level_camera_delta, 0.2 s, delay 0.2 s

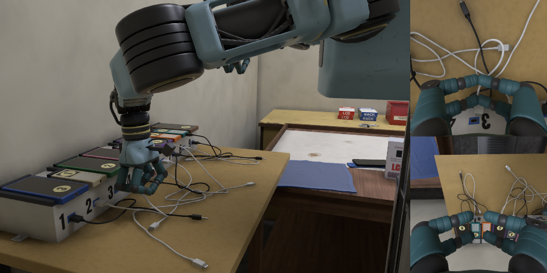R 85 74 1024, -7 100 3, -36 0 -93, 13, tips 19 -14 109, 19 15 109, -19 15 109, -19 -14 109. L -136 314 711, 7 100 -4, -48 0 -88, 0, tips 19 5 108, 19 -5 109, -19 -5 109, -19 5 109. Base. Camera 1199, 0 24 97, 100 1 0

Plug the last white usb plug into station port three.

R500500500500500500501t500500500i500500500m500500500r500500500 L489509527501487500500t500492494i500511490m500511490r500489491
